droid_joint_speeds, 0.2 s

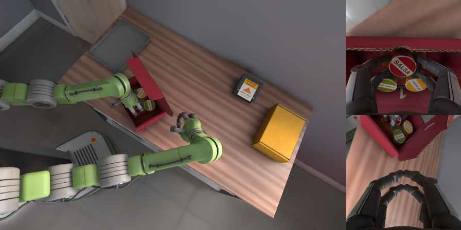R joints 19 41 42 27 95 -139 -2, 670 -233 176, 15 62 -77, 58 58 57, 0, tips 19 -6 146, 18 7 146, -18 8 146, -18 -5 146. L joints -27 -5 79 33 40 -125 -19, 530 -10 44, 14 0 -99, -2 100 0, 60, tips 19 37 146, 18 -39 146, -18 -38 146, -18 36 146. Torso joints 668. Base. Camera 470 -377 947, 21 23 -95, 86 -51 7

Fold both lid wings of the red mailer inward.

[0.00, 0.00, 0.00, 0.00, 0.00, 0.00, 0.00, 1.00, 0.000, 0.000, 0.000, 0.000, 0.000, 0.000, 0.000, 0.000, 0.000, 0.000, 0.000, 0.000, 0.00, 0.00, 0.00, 0.00, 0.00, 0.00, 0.00, 0.51, -0.005, 0.002, 0.005, 0.000, 0.008, 0.000, 0.000, 0.000, 0.000, 0.000, 0.000, 0.000, 0.000, 0.000, 0.000, 0.00]
